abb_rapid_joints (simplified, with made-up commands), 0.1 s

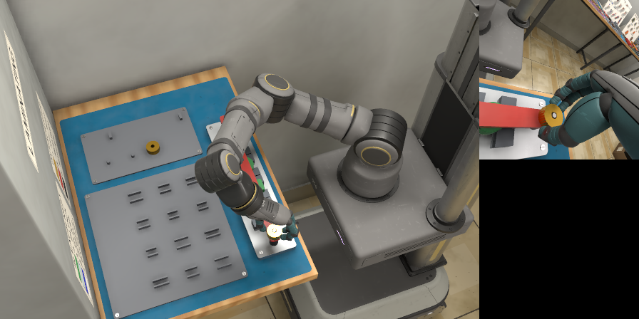R joints 37 75 113 87 -36 107 -74, 367 146 882, 0 0 -100, -81 58 0, 29, tips 12 17 104, 20 59 105, 5 60 105. Torso joints 338. Base. Camera 614 655 1980, -18 -52 -83, -94 33 0
MoveAbsJ [37.0,74.8,113.0,87.3,-35.6,106.7,-74.3], v10, fine, tool0;
g_MoveTo 29.4;
Set_thumb [12.3,17.4,104.4];
Set_index [20.5,58.9,104.8];
Set_middle [5.3,59.9,104.8];
Set_torso [338.0];
Set_base [0.0,0.0,0.0];

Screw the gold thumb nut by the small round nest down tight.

MoveAbsJ [37.8,73.3,111.8,87.2,-34.2,105.9,-75.2], v60, fine, tool0;
g_MoveTo 21.8;
Set_thumb [12.3,22.3,104.4];
Set_index [20.0,58.3,104.8];
Set_middle [5.3,56.0,104.9];
Set_base [0.1,-0.1,0.0];
